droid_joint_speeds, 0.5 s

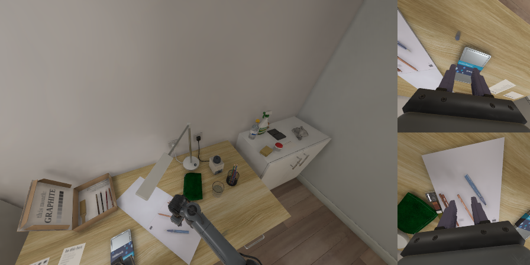R joints 19 -8 -24 68 -18 -89 0, 491 -13 858, 0 0 -100, -67 74 0, 36. L joints -15 10 -14 111 28 -80 7, 387 261 876, 26 11 -96, -33 94 2, 38. Torso joints 648. Base. Camera 240 -27 1709, 71 -24 -66, -32 -95 0

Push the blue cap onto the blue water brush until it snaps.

[0.04, -0.04, -0.13, -0.09, -0.27, 0.05, -0.31, 0.62, 0.12, 0.40, -0.77, -0.01, 0.64, 0.17, 0.47, 0.59, 0.000, 0.000, 0.000, 0.000]
